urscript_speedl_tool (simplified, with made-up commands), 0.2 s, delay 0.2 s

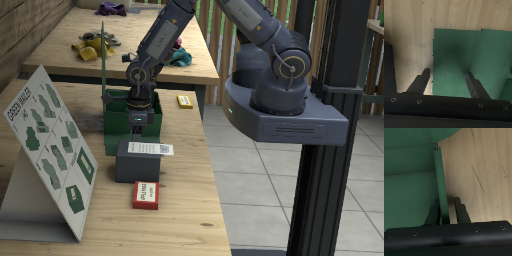R -161 616 2071, -42 91 6, -6 -9 99, 26. L -106 619 1690, -1 100 8, -11 -8 99, 70. Base. Camera 637, 3 31 95, 100 -9 0

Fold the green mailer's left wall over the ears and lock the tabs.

right: speedl(in_tool([0.000, 0.000, 0.000, 0.00, 0.00, 0.00]), a=5)
right: rq_move(195)
left: speedl(in_tool([0.001, 0.023, 0.005, 0.00, 0.00, 0.00]), a=5)
left: rq_move(93)
set_base([0.000, 0.000, 0.00])
